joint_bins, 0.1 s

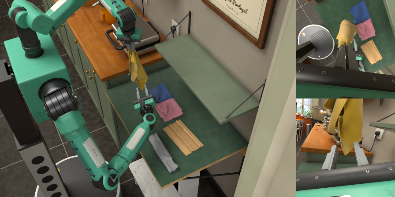R joints 8 30 -31 103 134 -40 -122, 514 -53 228, 28 94 20, 85 -34 40, 36. L joints 115 13 -92 101 107 -99 139, 495 -13 485, 12 17 -98, 79 -62 -1, 4. Torso joints 764. Base. Camera 25 -1251 1504, 28 63 -72, 89 -45 -5

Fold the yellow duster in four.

128 128 128 128 128 128 128 83 128 128 128 128 128 128 128 0 128 128 128 128
